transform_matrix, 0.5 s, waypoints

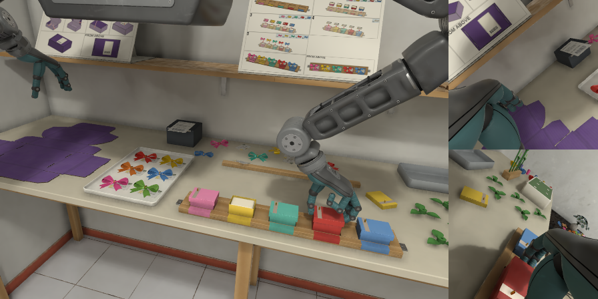R 134 -414 60, -1 -3 -100, 12 -99 3, 65, tips 15 6 124, 23 86 126, 6 86 125, -10 42 56. L 145 475 248, 1 -1 -100, -100 2 -1, 96, tips 15 12 123, 21 -106 124, 4 -106 125, -13 -107 122. Base. Camera -491 -363 476, 85 32 -41, 37 -93 5
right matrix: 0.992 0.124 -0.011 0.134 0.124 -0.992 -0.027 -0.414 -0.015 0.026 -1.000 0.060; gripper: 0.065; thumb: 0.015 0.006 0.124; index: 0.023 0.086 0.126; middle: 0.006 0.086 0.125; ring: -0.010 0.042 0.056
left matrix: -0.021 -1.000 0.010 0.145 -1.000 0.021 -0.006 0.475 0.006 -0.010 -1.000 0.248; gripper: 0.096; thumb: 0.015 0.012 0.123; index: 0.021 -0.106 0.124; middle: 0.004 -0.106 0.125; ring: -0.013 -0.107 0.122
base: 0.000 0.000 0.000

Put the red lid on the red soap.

right matrix: 0.992 0.124 -0.011 0.134 0.124 -0.992 -0.026 -0.413 -0.014 0.025 -1.000 0.054; gripper: 0.050; thumb: 0.016 0.024 0.123; index: 0.023 0.077 0.126; middle: 0.006 0.076 0.124
left matrix: -0.021 -1.000 0.010 0.145 -1.000 0.021 -0.007 0.475 0.006 -0.010 -1.000 0.248
